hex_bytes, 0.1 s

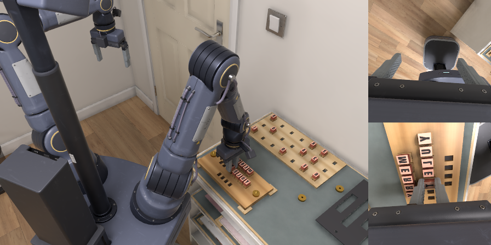R 119 924 750, 0 100 0, -81 0 -59, 19. L -294 652 1040, 0 100 0, 91 0 -41, 110. Base. Camera 984, -4 68 73, 100 5 0

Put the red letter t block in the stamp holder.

8037FD823800800800FFF800800800800800800000800800800
